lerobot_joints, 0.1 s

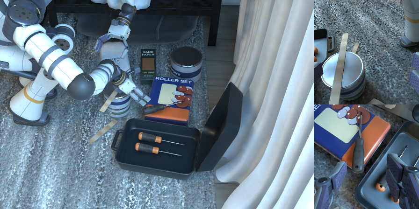R joints 113 41 68 113 16 55 77, 510 -110 210, 54 20 -82, 44 -90 7, 60. L joints 139 32 20 97 25 -45 17, 356 99 251, -34 -80 -50, -91 41 -3, 120. Torso joints 15. Camera 607 -1344 1471, -2 68 -73, 100 3 1
{"right_j1.pos": 112.5, "right_j2.pos": 40.5, "right_j3.pos": 68.1, "right_j4.pos": 112.9, "right_j5.pos": 15.6, "right_j6.pos": 55.1, "right_j7.pos": 77.0, "right_grip.pos": 50, "left_j1.pos": 139.1, "left_j2.pos": 31.7, "left_j3.pos": 20.4, "left_j4.pos": 96.9, "left_j5.pos": 24.6, "left_j6.pos": -44.7, "left_j7.pos": 17.4, "left_grip.pos": 100, "t1.pos": 15.3}

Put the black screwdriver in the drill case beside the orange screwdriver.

{"right_j1.pos": 106.4, "right_j2.pos": 37.6, "right_j3.pos": 68.9, "right_j4.pos": 106.4, "right_j5.pos": 10.8, "right_j6.pos": 50.6, "right_j7.pos": 81.6, "right_grip.pos": 50, "left_j1.pos": 139.0, "left_j2.pos": 31.7, "left_j3.pos": 20.4, "left_j4.pos": 96.8, "left_j5.pos": 24.6, "left_j6.pos": -44.7, "left_j7.pos": 17.4, "left_grip.pos": 100, "t1.pos": 15.3}
